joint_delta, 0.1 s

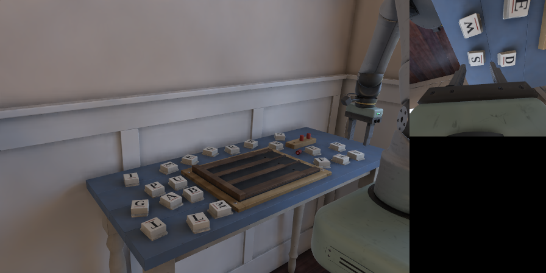R joints 50 38 -1 102 1 40 -132, 376 -403 870, 0 0 -100, 99 -17 0, 56. Torso joints 522. Base. Camera -154 639 1212, 78 -55 -31, -57 -82 1

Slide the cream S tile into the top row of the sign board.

R499500499503500497501500 B500500500
